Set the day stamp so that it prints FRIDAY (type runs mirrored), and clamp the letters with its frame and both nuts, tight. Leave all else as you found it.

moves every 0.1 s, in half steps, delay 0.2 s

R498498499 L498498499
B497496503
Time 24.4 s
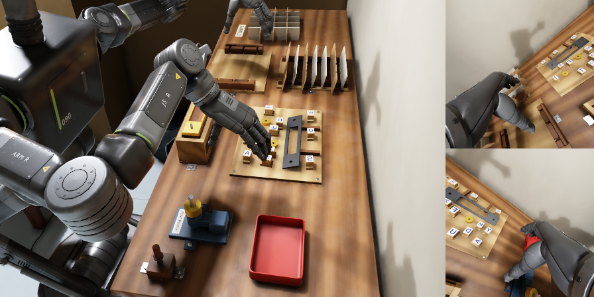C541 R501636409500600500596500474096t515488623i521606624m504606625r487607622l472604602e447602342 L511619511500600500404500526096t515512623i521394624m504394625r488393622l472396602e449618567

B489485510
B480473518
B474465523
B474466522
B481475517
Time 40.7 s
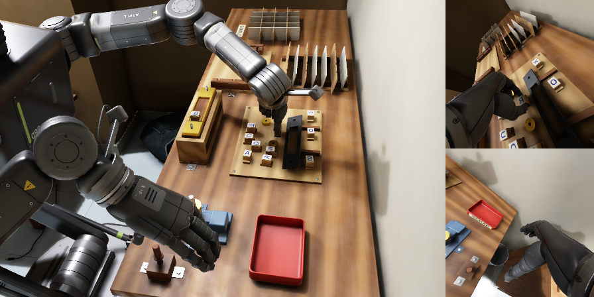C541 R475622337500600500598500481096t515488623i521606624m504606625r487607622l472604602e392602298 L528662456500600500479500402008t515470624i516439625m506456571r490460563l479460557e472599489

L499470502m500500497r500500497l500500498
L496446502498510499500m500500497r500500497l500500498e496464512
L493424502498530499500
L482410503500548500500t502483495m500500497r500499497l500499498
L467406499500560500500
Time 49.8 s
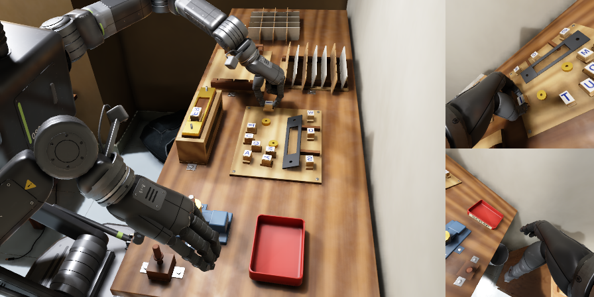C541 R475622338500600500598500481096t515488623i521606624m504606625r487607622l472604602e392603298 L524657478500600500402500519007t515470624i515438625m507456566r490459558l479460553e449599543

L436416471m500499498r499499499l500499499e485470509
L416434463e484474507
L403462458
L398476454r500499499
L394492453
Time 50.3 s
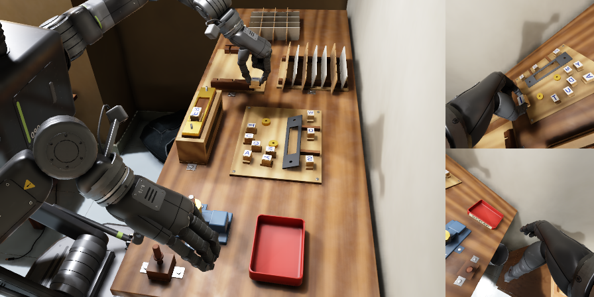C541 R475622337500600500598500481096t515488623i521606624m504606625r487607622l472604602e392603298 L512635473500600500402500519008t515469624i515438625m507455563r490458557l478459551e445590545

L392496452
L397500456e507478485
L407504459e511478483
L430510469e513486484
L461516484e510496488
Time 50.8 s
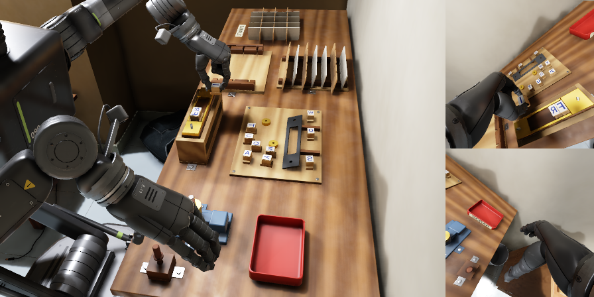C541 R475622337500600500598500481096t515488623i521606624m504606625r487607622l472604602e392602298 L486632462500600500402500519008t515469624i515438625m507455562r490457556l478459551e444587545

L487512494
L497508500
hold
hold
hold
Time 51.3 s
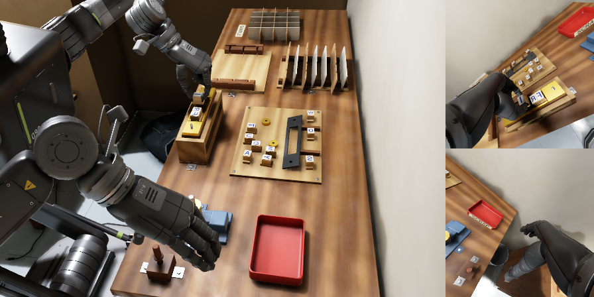C541 R475622337500600500598500481096t515488623i521606624m504606625r487607622l472604602e392603298 L477635458500600500402500519008t515469624i515438625m507455562r490457556l478459551e446585542

L497506500
L497516500500498500500
L496524502
L497526500
L499522502
L499518502
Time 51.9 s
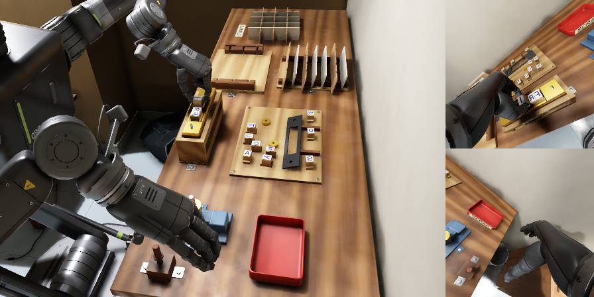C541 R475622337500600500598500481096t515488623i521606624m504606625r487607622l472604602e392603298 L477638458500600500402500518008t515469624i515438625m507455562r490457556l478459551e447586542

L498510499
L497504495
hold
L497502500
hold
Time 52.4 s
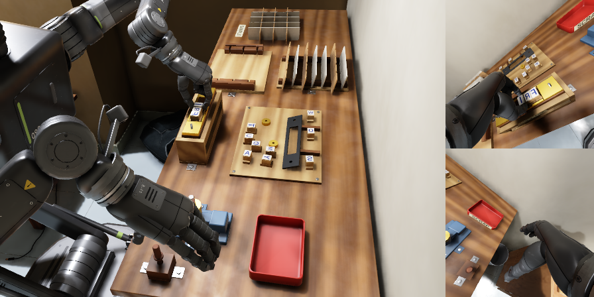C541 R475622337500600500598500481096t515488623i521606624m504606625r487607622l472604602e392603298 L477643457500600500402500518008t515469624i515438625m507455562r490457556l478459551e449588541

L499500502
hold
hold
Lt500492498i501508498
Lt500499500i500500501
Lt500501500i500499500
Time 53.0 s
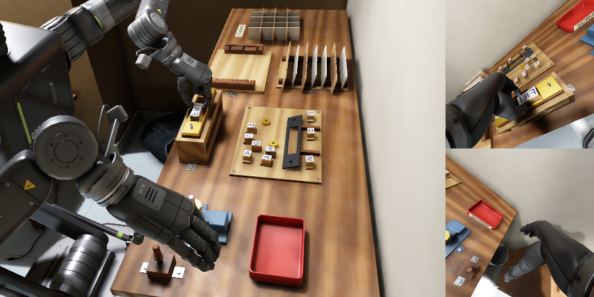C541 R475622337500600500598500481096t515488623i521606624m504606625r487607622l472604602e392603298 L477643457500600500402500518008t515469624i515438625m507455562r490457556l478459551e448588541

Lt500502500i500499500
Lt500502500i500498499
Lt500503500i500498500
Li500498500
Li500498500m500501504r500502502l500501502
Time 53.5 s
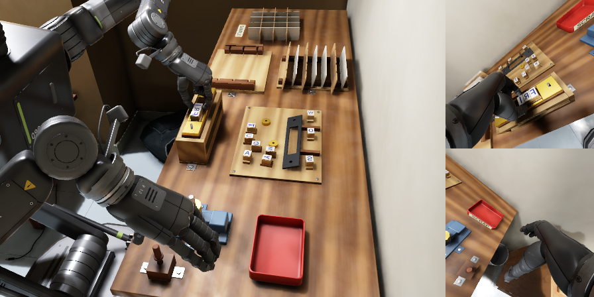C541 R475622337500600500598500481096t515488623i521606624m504606625r487607622l472604602e392603298 L477643457500600500402500518012t515472624i515435625m507455562r490457556l478459551e448588541

Li500498500m500501506r500502506l500501503
Li500498500r500500505l501503504
Lt501501500m499499505r500500503l501501505
Lm499499504r500500502
L499488502t500501500r500500502
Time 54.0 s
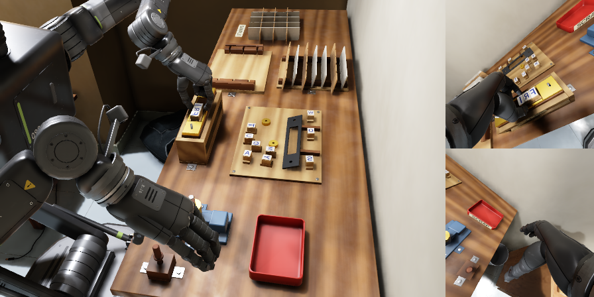C541 R475622337500600500598500481096t515488623i521606624m504606625r487607622l472604602e392603298 L477643457500600500402500518015t515474624i515432625m507456568r490459561l478461555e448588541

L499470502m500500502r500500502l500500502
L516462493m500500502r500500502
L546468478r500500502e517480473
L574480465500498500500m500500502r500500502e532484457
L589490459l501500501e539490449
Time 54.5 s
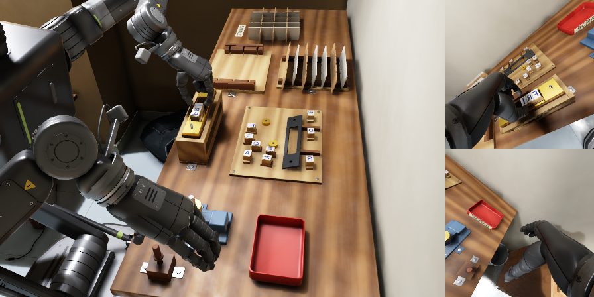C541 R475622338500600500598500481096t515488623i521606624m504606625r487607622l472604602e392603298 L479638456500600500402500518017t515475624i515431625m506456572r490459564l478461559e449585539

L595500456r500501501e541498446
L595510456498498499500m500501501e541502443
L587528459
L577552465
L556570476
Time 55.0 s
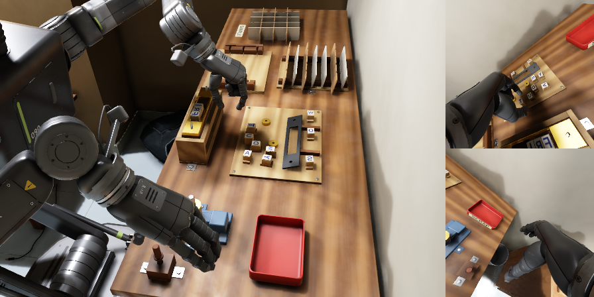C541 R475622337500600500598500481096t515488623i521606624m504606625r487607622l472604602e392603298 L502638445499600500401499517016t515475624i515431625m506456574r490460566l479461560e459585525

L531576487500498497500
L511562496
L502540501e506514492
L499518502e503506497
Le501502498
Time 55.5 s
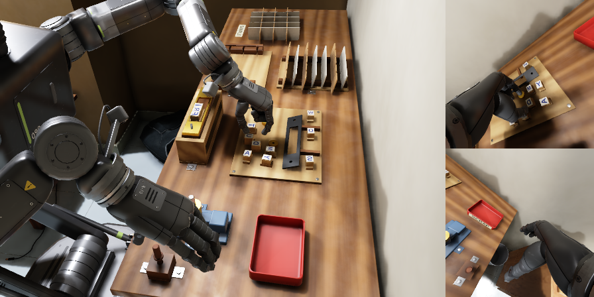C541 R475622337500600500598500481096t515488623i521606624m504606625r487607622l472604602e392603298 L512654440500600500401500516016t515475624i515431625m506457574r490460566l479461560e464593519

L499502502
hold
hold
hold
L497512503
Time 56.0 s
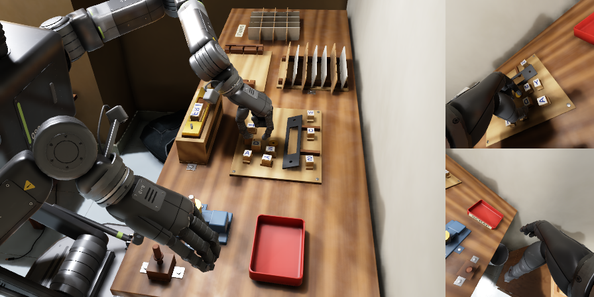C541 R475622337500600500598500481096t515488623i521606624m504606625r487607622l472604602e392603298 L512656440500600500401500516016t515475624i515431625m506457574r490460566l479461560e464593519

L497528503t500498500i500502500
L499534502t500496500i500504500
L500524500t500496500
L499512502t500496500i500504500
Lt500496500i500504500
L499498502i500504500
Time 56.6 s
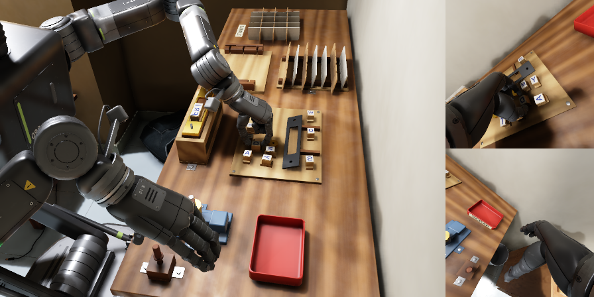C541 R475622337500600500598500481096t515488623i521606624m504606625r487607622l472604602e392603298 L512662440500600500401500516011t515472624i515435625m506457574r490460566l479461560e465597519

Lt500498499i500503499
Lt501492497i501509497m500500498r500500498l500500498
Lt501485495i502514495m500500497r500500497l500500497
Lt501484495i502515495m500500497
L499486502m500500497r500500497l501500497
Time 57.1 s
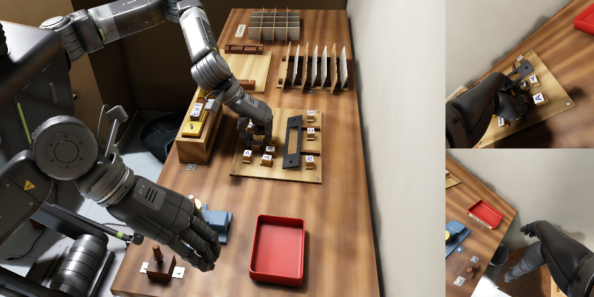C541 R475622337500600500598500481096t515488623i521606624m504606625r487607622l472604602e392603298 L512662440500600500401500516007t515469624i515437625m506457573r490460564l479461558e465597519

L499466502m500500497r500500497
L496438502m500500497l501499498e493466502
L491412505m500500497r500500497l500500498e487454510
L480396515500502500500e479450519
L464396525m500500497r500499497l500500498e472454531
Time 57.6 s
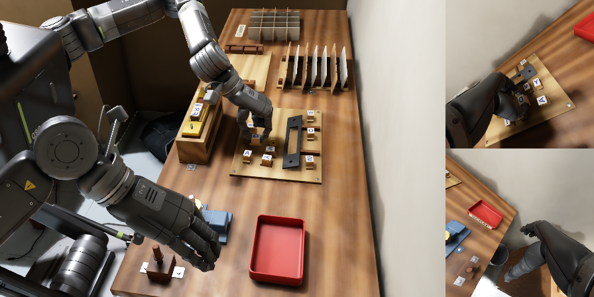C541 R475622337500600500598500481096t515488623i521606624m504606625r487607622l472604602e392603298 L512654440500600500401500516007t515469624i515437625m506457569r490460561l479460555e464594519

L441412538
L421438550499502502500m500500497l500499498
L408464560
L402484565502502501500m500499498r499499499l500499499e445498571
L404498561502502501500
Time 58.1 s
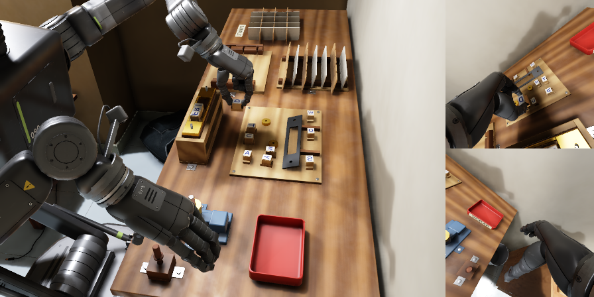C541 R475622337500600500598500481096t515488623i521606624m504606625r487607622l472604602e392602298 L499633448500600499402500517007t515469624i515437625m506456565r491459557l479460552e457584529

L408504557
L429510543t502485496m500499499r500498499l500499499
L460516524
L484516510502502501500
L496510502
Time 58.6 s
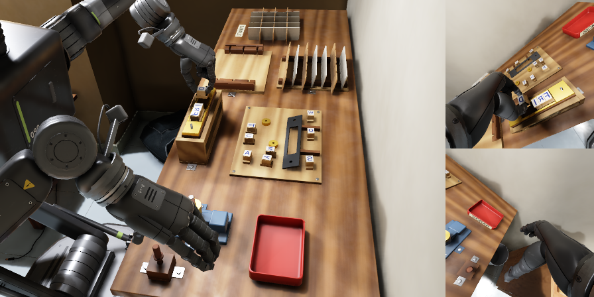C541 R475622338500600500598500481096t515488623i521606624m504606625r487607622l472604602e392602298 L478634462500600500402501519008t515469624i515437625m506455562r490457556l478458551e443587546

hold
L497500500
hold
hold
hold
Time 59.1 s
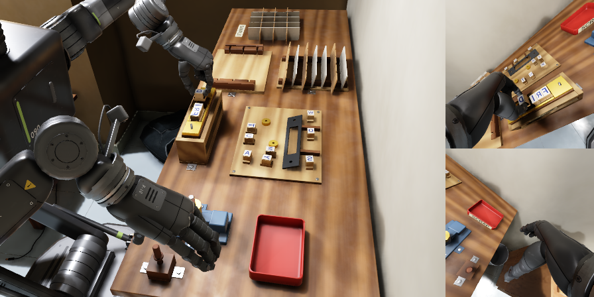C541 R475622337500600500598500481096t515488623i521606624m504606625r487607622l472604602e392602298 L478635462500600500402500519008t515469624i515437625m506455562r490457556l478458551e443587546

L500506500
L500514500
L499522502
L499526502
L499524502
L497518500
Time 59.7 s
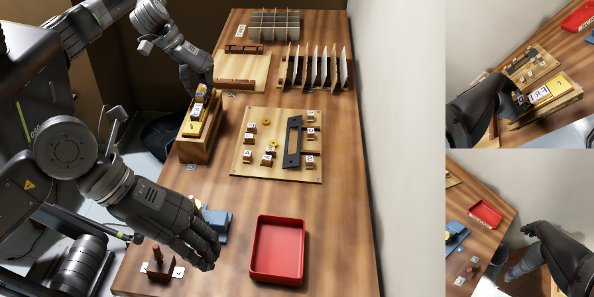C541 R475622337500600500598500481096t515488623i521606624m504606625r487607622l472604602e392602298 L478639462500600500402500519008t515469624i515437625m506455562r490457556l478458551e443589546

L497508497
L497504495
hold
L500502500
hold
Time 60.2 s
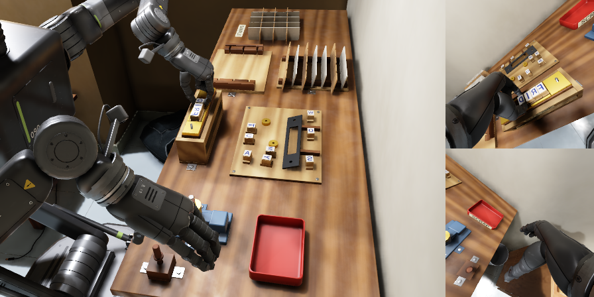C541 R475622337500600500598500481096t515488623i521606624m504606625r487607622l472604602e392602298 L478643462500600500402500519008t515469624i515437625m506455562r490457556l478458551e445590546

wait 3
Lt500492498i501507498
Lt500499500i500501500
Lt500501500i500499500
Lt500501500i500498500
Lt500502500i500498500
Lt500502500i500497500
Lt500502500i500498500
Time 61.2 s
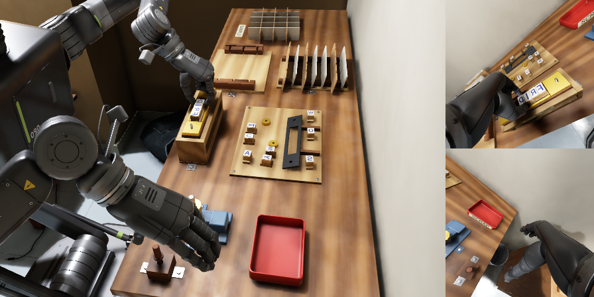C541 R475622337500600500598500481096t515488623i521606624m504606625r487607622l472604602e392602298 L478643462500600500402500519012t515472624i515435625m506455562r490457556l478458551e445591546

hold
Lt500502500i500499500m500501505r500500503l500501501
Li500498500m500501506r500500504l501502505
Lm500500506r500502504l500502504
Lm500499504r500503506l501501506
L497486500500498500500m500499504r500502505e498490499
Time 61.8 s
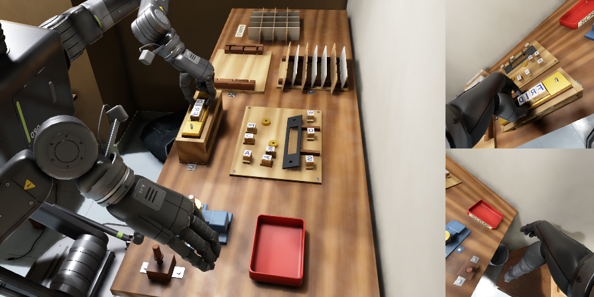C541 R475622337500600500598500481096t515488623i521606624m504606625r487607622l472604602e392602298 L478643462500600500402500519015t515474624i515433625m506456566r490457558l478459552e445591546

L497468500m500500502r500501505l501500504e496480499
L510460488500482500500m500500502r500500502l500500502e517466475
L533468465500458500500m500500502r500500501e554456430
L550482445500440500500r500500501e578454391
L559494437500432500500m500500501e579464374
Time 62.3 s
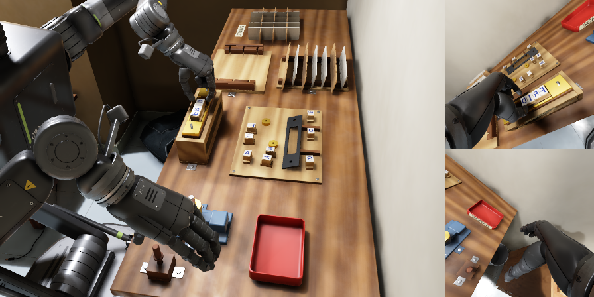C541 R475622338500600500598500481096t515488623i521606624m504606625r487607622l472604602e392602298 L479638460500600500401500511016t515475624i515431625m507455571r490460565l479461559e448585540

L559498437501430498500m500501501e567472372
L557500438501430498500
L556504440501430498500
L556514440498430499500m500500501e530486370
L552530445498430499500e519484369
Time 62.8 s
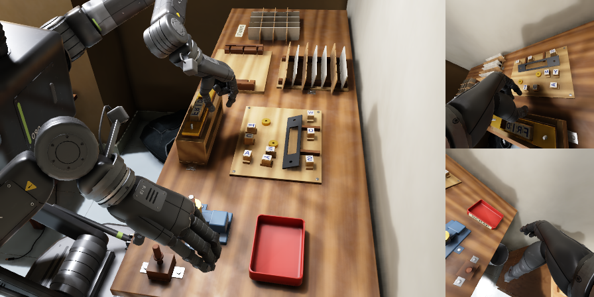C541 R475622337500600500598500481096t515488623i521606624m504606625r487607622l472604602e392603298 L494637444499600500411500453016t515475624i515431625m507456573r490460566l478461559e464579508

L546540452500432497500e513500379
L536558465500432500500e514532396
L524568480498436499500
L512562492498450499500
L503540500501472498500
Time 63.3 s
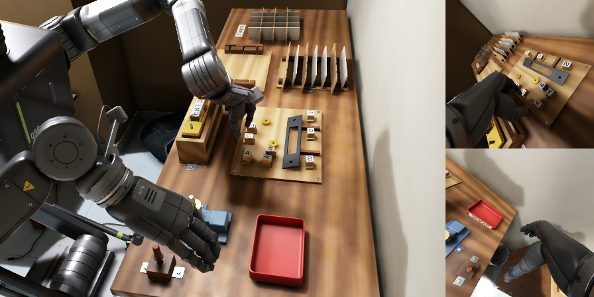C541 R475622337500600500598500481096t515488623i521606624m504606625r487607622l472604602e392602298 L506647432499600500454500411016t515475624i515431625m507456574r490460566l478461559e468582480

L499518502
L497508503
hold
hold
L499498502
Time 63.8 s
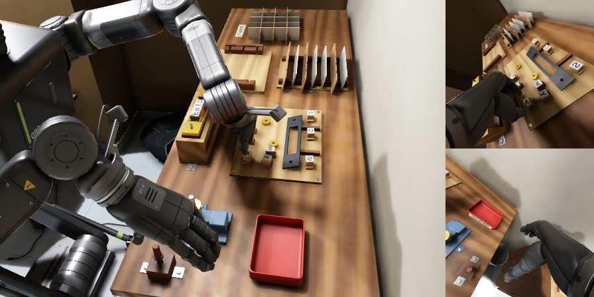C541 R475622337500600500598500481096t515488623i521606624m504606625r487607622l472604602e392602298 L506655431500600501471501404016t515475624i515431625m507456574r490460566l478461559e469587476

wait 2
L497514503
L496530502t500498500i500501500
L497534503t500495500i500503500
L499524502498500499500
L497512503t500496500i500504500
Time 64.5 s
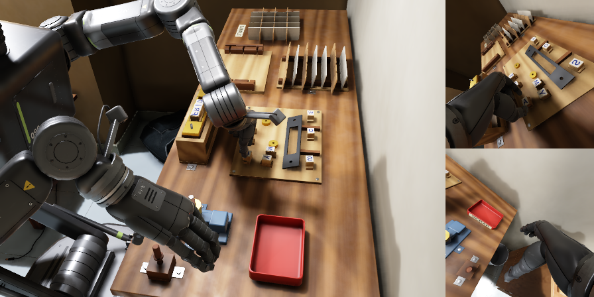C541 R475622337500600500598500481096t515488623i521606624m504606625r487607622l472604602e392602298 L506659431500600501470500404016t515475624i515431625m507456574r490460566l478461559e470589476

L497504503t500496500i500504500
hold
L499498502t500498499
Lt501492497i501508497m500500498r500500498l501500499
Lt501485495i502514495m500500497r500500497l501500497
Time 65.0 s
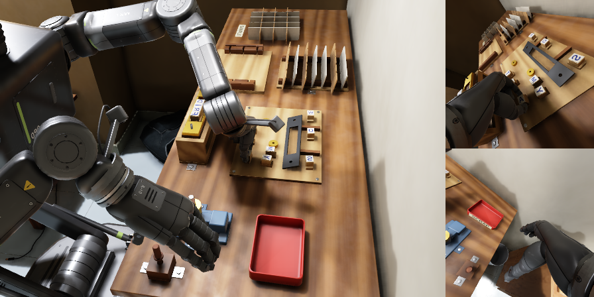C541 R475622337500600500598500481096t515488623i521606624m504606625r487607622l472604602e392602298 L506662431500600500471500404009t515470625i515435625m507456574r490460566l478461559e470591476

Lt501484495i502515495
L499486502m500500497r500500497
L499468502t502485495m500500497r500500497l500500498
L497440503500512500500m500500497l500500498e492460514
L494418508500536500500m500500497r500500497l500499498e488440531
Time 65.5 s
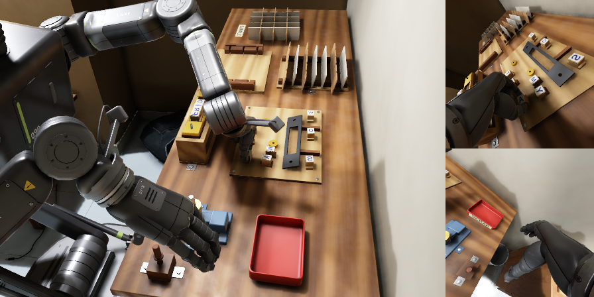C541 R475622337500600500598500481096t515488623i521606624m504606625r487607622l472604602e392602298 L506661431500600500470500404007t515468624i515436625m507456570r490460563l479461556e470590476

L487406516500556500500e483428556
L479404529500566500500m500500497r500499497l500499498
L466418545499570502500
L455434559500572500500m500500497r500499498l500499498
L445454571500572500500
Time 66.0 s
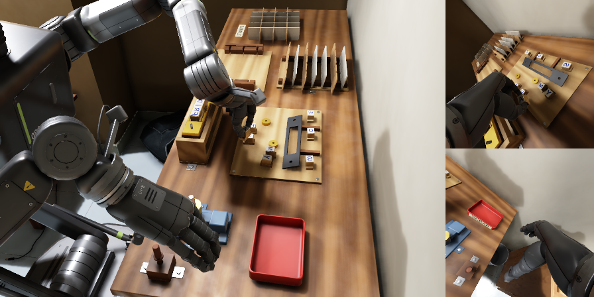C541 R475622337500600500598500481096t515488623i521606624m504606625r487607622l472604602e392602298 L503640435500600500436500423007t515468624i515436625m507456566r490459559l479459553e465574493

L438474576500572500500t501486496m500499498r499499498l500499498e450492642
L435488581499570502500e439508643
L433496580500570500500
L436500579502570501500r500498499
L440504575502566501500
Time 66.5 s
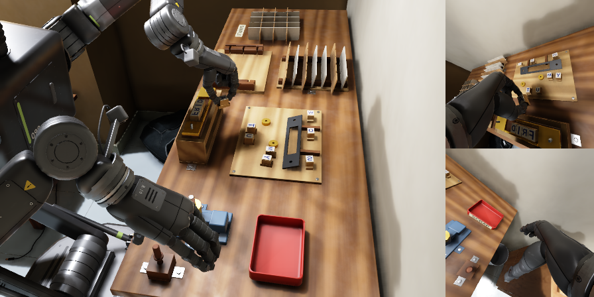C541 R475622337500600500598500481096t515488623i521606624m504606625r487607622l472604602e392603298 L491632451500600500405500470007t515468624i515436625m507455563r490458556l478458551e456571521

L452510559500552500500
L474514533500530500500
L490514512
L499510502500502503500
hold
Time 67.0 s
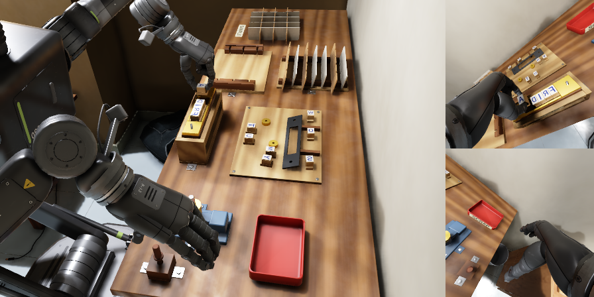C541 R475622338500600500598500481096t515488623i521606624m504606625r487607622l472604602e392603298 L479634467501600500402501519007t515468624i515436625m507455563r490457555l478458550e438585550

hold
hold
L496504502
L494514501
L496522499
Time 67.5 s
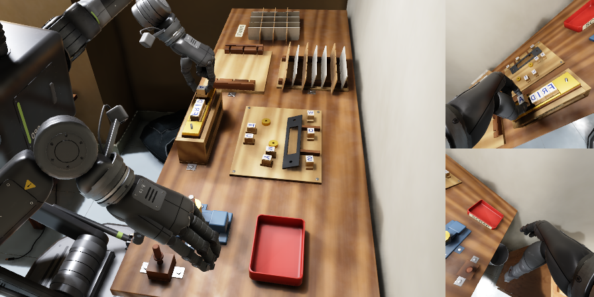C541 R475622338500600500598500481096t515488623i521606624m504606625r487607622l472604602e392603298 L479636467500600500402500519007t515468624i515436625m507455563r490457555l478458550e438585550

L497526500
L499522502e503502497
L499518502
L497508497
L497504495
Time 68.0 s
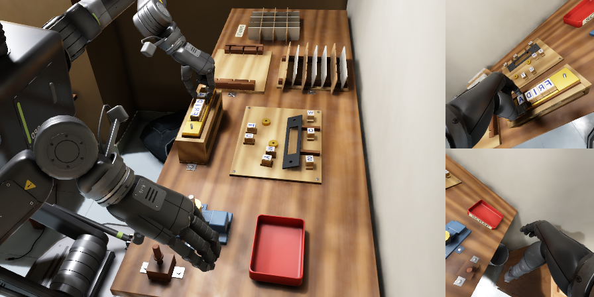C541 R475622338500600500598500481096t515488623i521606624m504606625r487607622l472604602e392603298 L478642467500600500402500519007t515468624i515436625m507455563r490457555l478458550e438587550

L498500496
L498500499
hold
hold
hold
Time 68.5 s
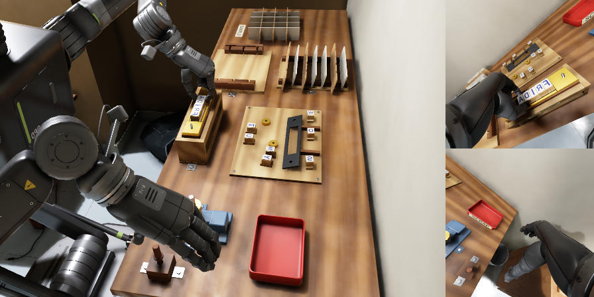C541 R475622337500600500598500481096t515488623i521606624m504606625r487607622l472604602e392603298 L478643466499600500402500519007t515468624i515436625m507455563r490457555l478458550e439587549

L499498502t500493498i501508498
Lt500499500i500501500
Lt500501500i500499500
Lt500501500i500498500
Lt500502500i500498500
Lt500502500i500498500
hold
Lt500503500m500501504r500502504l500501503
Lt500503500m499500506
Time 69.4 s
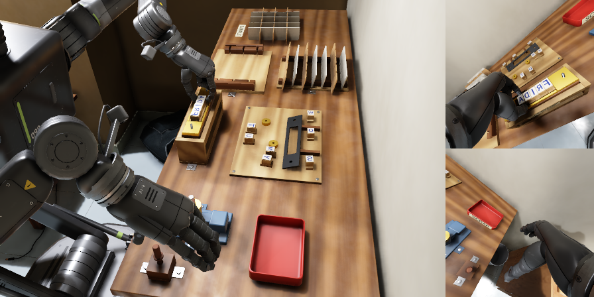C541 R475622337500600500598500481096t515488623i521606624m504606625r487607622l472604602e392603298 L478643466499600500402499519013t515471624i515433625m507455563r490457555l478458550e439587549

Li500499500m499500506r500502507l501502506
Lm500500503r500500504l500501503
Lt501501500m500500502r500500503l501502503
L497488500m500500502r500500502l501501503
L497468500r500500502
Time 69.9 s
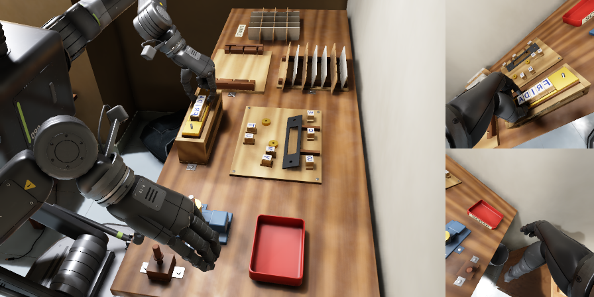C541 R475622337500600500598500481096t515488623i521606624m504606625r487607622l472604602e392603298 L478643466499600500402499519016t515474624i515431625m507456569r490459562l478460556e439587549

L514460486m500500502r500500502
L541468459500502500500m500500502r500500502l500500501
L567484433500506500500m500500502e558464434
L577494423500506500500m500500502r500501501
L581498422500506500500
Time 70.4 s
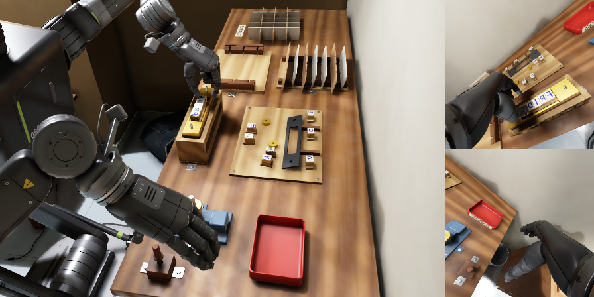C541 R475622338500600500598500481096t515488623i521606624m504606625r487607622l472604602e392603298 L485636459499600500402499521016t515475624i515431625m506456572r490459565l479461559e445582542

L580498420500506497500
L578500422500506497500m500501501
L580504420498506499500e549498414
L577520426498506499500
L571544434498506499500
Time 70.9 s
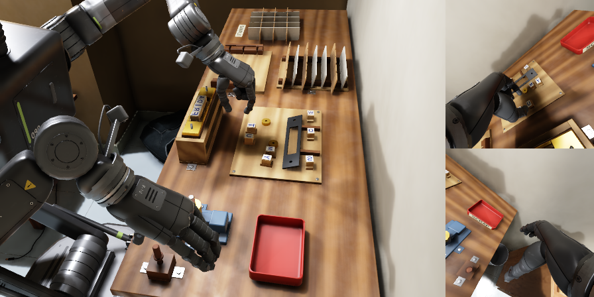C541 R475622337500600500598500481096t515488623i521606624m504606625r487607622l472604602e392603298 L506637438499600500403499526016t515475624i515431625m507457574r490460566l479461559e460579521

L554564449498506499500
L532576470500506497500
L516570487500504497500e515534481
L504548498e509522489
L500522503e504510495
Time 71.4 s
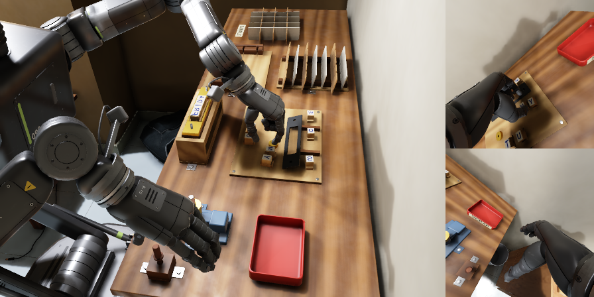C541 R475622337500600500598500481096t515488623i521606624m504606625r487607622l472604602e392603298 L517650426499600501405499531016t515475624i515431625m507457574r490460566l479461559e467585508

L497510503
hold
L499500502
hold
hold
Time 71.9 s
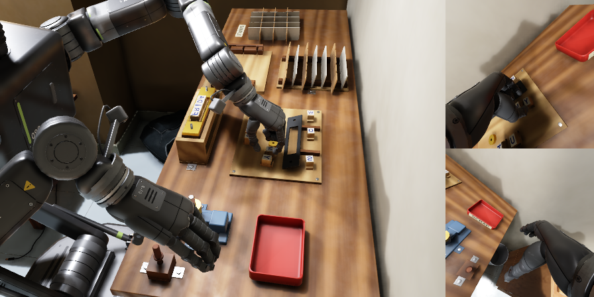C541 R475622337500600500598500481096t515488623i521606624m504606625r487607622l472604602e392603298 L518655426500600500405500531016t515475624i515431625m507457574r490460566l479461559e468588507

hold
L500514503500502500500
L500528503t500498500i500501500
L500534503t500496500i500504500
L499526502
L499514502t500496500i500504500
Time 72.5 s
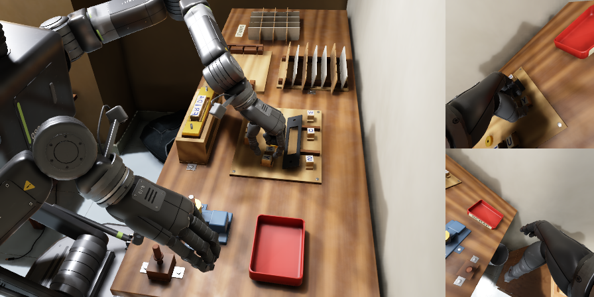C541 R475622337500600500598500481096t515488623i521606624m504606625r487607622l472604602e392603298 L518659426500600500405500532015t515474624i515432625m507457574r490460566l479461559e468590507

Lt499497500i500504500
Lt499497500i500504500
L497498503t500499500i500502500
Lt501492498i501508498m500500498r500500498l500499499
Lt502486495i502514495m500500497r500500497l501500497
